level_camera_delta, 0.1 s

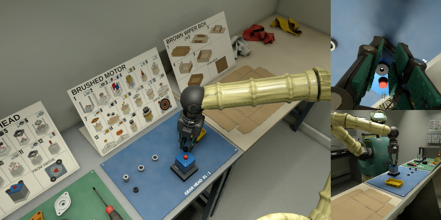R 91 778 543, -1 100 0, 93 1 -36, 19. Camera 890, 1 74 67, 100 -1 0

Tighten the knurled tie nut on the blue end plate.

R506499495500557500494
